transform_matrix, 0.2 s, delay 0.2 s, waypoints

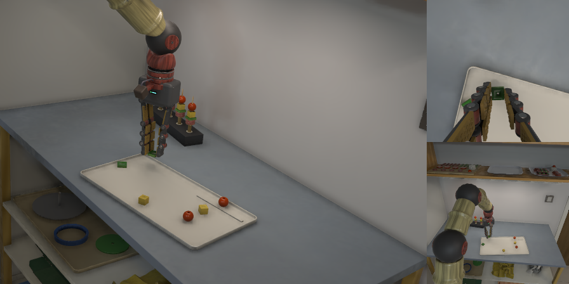R 655 87 61, 0 0 -100, 64 -77 0, 21. Base. Camera 134 -1196 691, 43 81 -40, 90 -42 12
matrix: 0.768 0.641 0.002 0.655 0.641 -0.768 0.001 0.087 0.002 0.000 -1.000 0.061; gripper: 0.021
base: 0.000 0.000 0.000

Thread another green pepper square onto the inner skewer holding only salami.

matrix: 0.764 0.645 0.005 0.664 0.645 -0.764 0.004 0.103 0.007 0.000 -1.000 0.088; gripper: 0.015
base: 0.000 0.001 0.000
